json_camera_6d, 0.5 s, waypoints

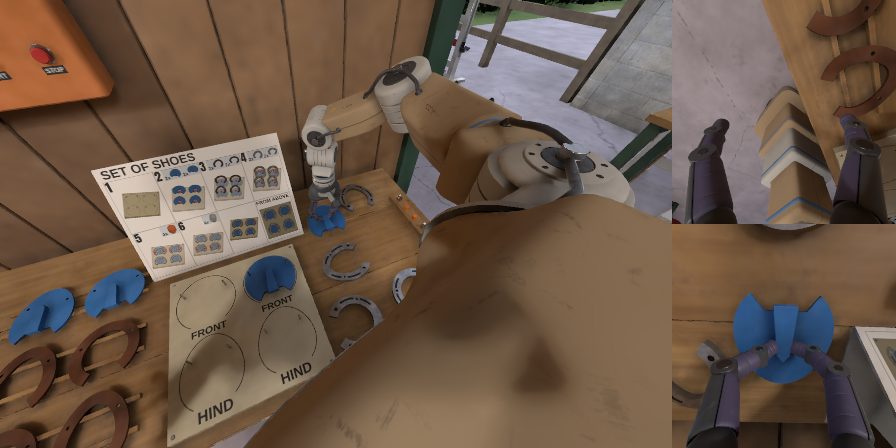R -34 -24 776, 0 65 76, -92 30 -25, 10, tips 0 -14 145, 0 13 146. L -420 430 292, 0 65 76, -2 -76 65, 126, tips 0 75 146, 0 -74 147. Base. Head -51 50. Camera 599, 0 -65 -76
{"right": {"position": [-0.034, -0.024, 0.776], "rotation": [0.391, 0.703, -0.594, -0.921, 0.296, -0.255], "gripper": 0.010, "thumb": [0.000, -0.014, 0.145], "index": [0.000, 0.013, 0.146]}, "left": {"position": [-0.420, 0.430, 0.292], "rotation": [-1.000, 0.016, -0.017, -0.023, -0.762, 0.647], "gripper": 0.126, "thumb": [0.000, 0.075, 0.146], "index": [0.000, -0.074, 0.147]}, "base": [0.000, 0.000, 0.000], "head": [-0.897, 0.867]}

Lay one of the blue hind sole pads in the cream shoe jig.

{"right": {"position": [-0.034, -0.034, 0.764], "rotation": [0.391, 0.703, -0.594, -0.921, 0.296, -0.255], "gripper": 0.000, "thumb": [0.000, 0.021, 0.120], "index": [0.000, -0.037, 0.102]}, "left": {"position": [-0.420, 0.430, 0.292], "rotation": [-1.000, 0.016, -0.017, -0.023, -0.762, 0.647], "gripper": 0.126, "thumb": [0.000, 0.075, 0.146], "index": [0.000, -0.074, 0.147]}, "base": [0.000, 0.000, 0.000], "head": [-0.897, 0.867]}
